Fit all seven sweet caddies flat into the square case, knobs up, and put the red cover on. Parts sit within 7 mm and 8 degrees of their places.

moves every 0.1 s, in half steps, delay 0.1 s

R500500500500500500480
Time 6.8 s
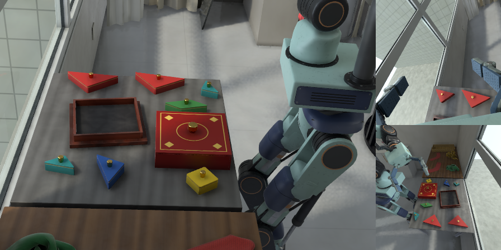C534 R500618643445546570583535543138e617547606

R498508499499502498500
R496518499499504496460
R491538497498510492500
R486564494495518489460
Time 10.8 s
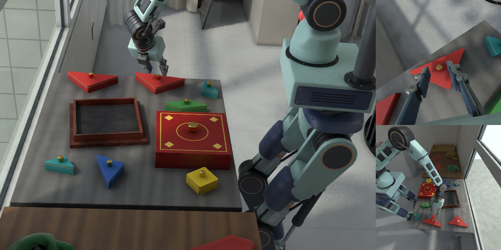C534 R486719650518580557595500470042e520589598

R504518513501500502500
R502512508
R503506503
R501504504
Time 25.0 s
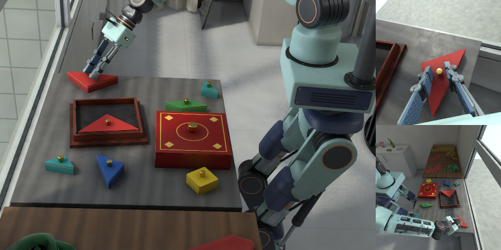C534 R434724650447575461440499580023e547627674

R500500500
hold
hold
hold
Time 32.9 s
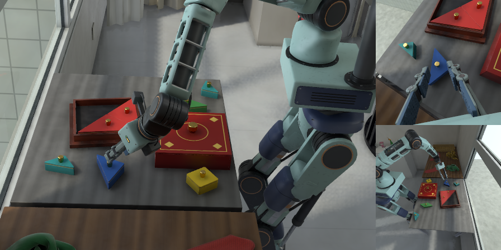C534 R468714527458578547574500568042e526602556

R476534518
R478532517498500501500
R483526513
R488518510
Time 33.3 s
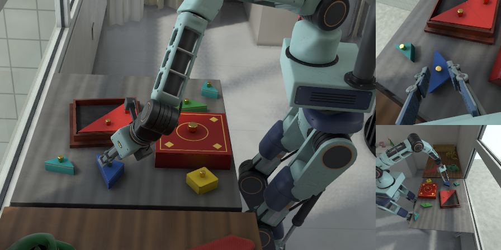C534 R463720531458578546574500568042e523607557

R493512506
R495506506
R497504503
hold
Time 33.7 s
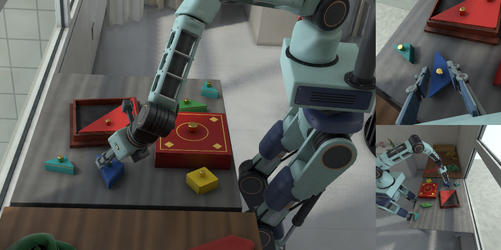C534 R462723532457578546574500568042e522609557

hold
R500500500500500500460
R500500500500500500460
R500500500500500500460
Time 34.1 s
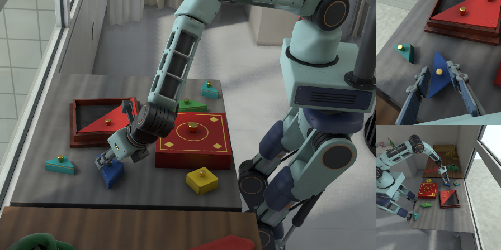C534 R462723532457578546574500568039e522609557

R500500500500500500466
hold
hold
hold
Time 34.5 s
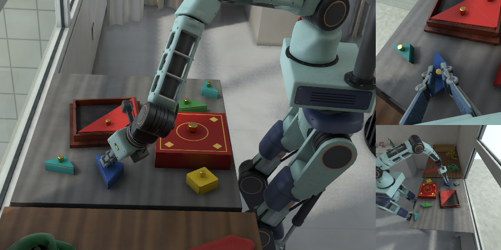C534 R462723532457578546574500568014e522609557

hold
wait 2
R500490500
R501478502
R498458507500496500500
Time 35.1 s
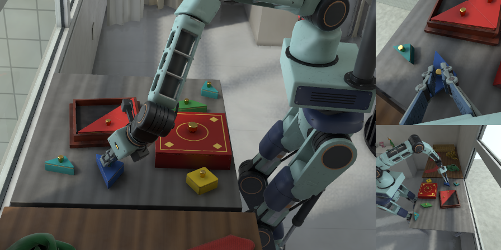C534 R462722532457578546574500568014e522608557

R495444512500488500500
R490436524500478500500
R484438538500470500500
R482454543500464500500
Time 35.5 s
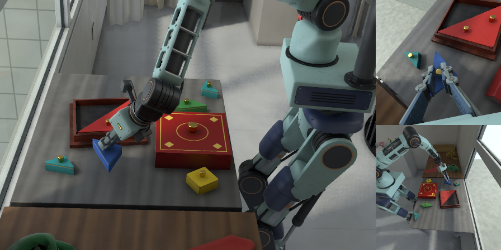C534 R460709536451578540564501577014e524597563

R482472543502462499500
R484488544502462499500
R482496545500462500500
R482500543500462500500
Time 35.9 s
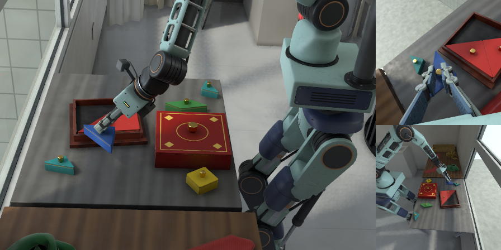C534 R456704546442578525540500592014e527584575

R484500543500462500500
R484500544500462500500
R484498543500462500500
R482500543500462500500
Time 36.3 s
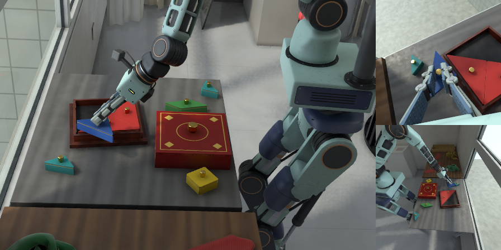C534 R452704555437577507511500599014e529578586

R482498543500462500500
R484500544500462500500
R484498543500462500500
R483500541500460500500
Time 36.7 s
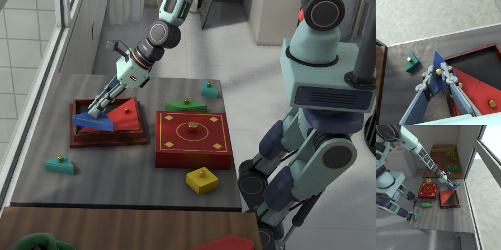C534 R449704565438578489482500598014e529576602

R484498543500460500500
R484498544498462501500
R484498543498462501500
R482498543498462501500
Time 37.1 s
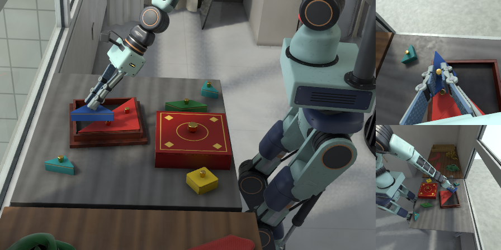C534 R445704575445578471454500589014e530580623

R482498543500462500500
R482500545501462502500
R484500544499462502500
R484498543498462501500
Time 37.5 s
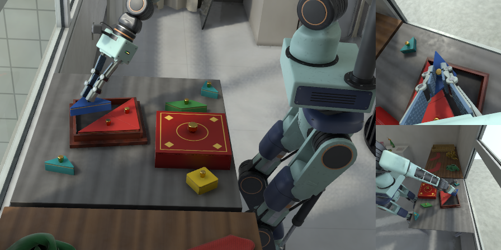C534 R442704585456578456430500571014e532589640

R484498543500462500500
R484500543500462500500
R484502544498462501500
R486504542498464501500
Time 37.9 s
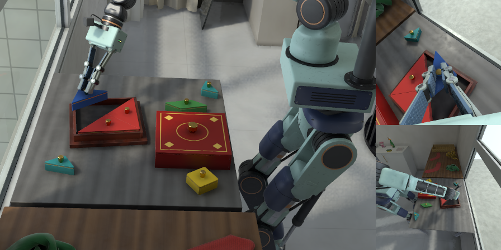C534 R438704594471578445412501548014e531600650

R487506539501466502500
R490504528501474502500
R494502516500484500500
R498500507
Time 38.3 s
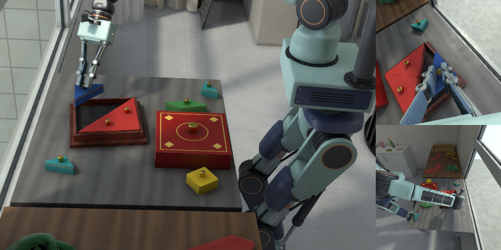C534 R435705602485578439403501525014e526614650

hold
R500500500500500500500
hold
hold
R502504501
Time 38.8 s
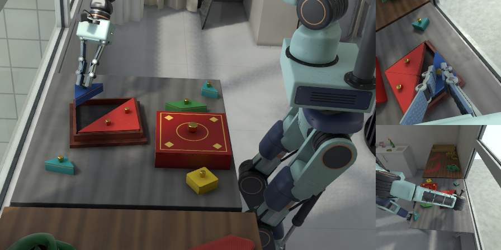C534 R435705603485578439403501525014e526614650

R505512503
R505520503
R503524503
R502524501
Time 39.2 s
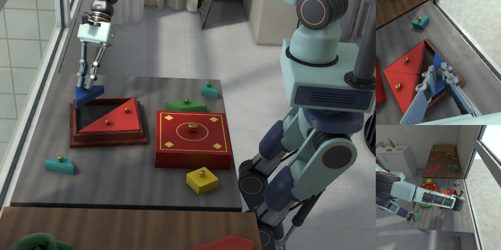C534 R436708603485578439403501525014e526615651

R500522500502500501500
R500524500
R500528500
R497528503e495530504
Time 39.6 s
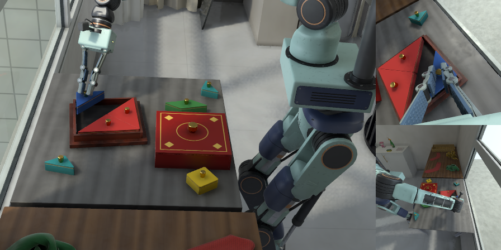C534 R436713603485578440403500525014e525618651

R495524504
R497520503
R498512501
hold
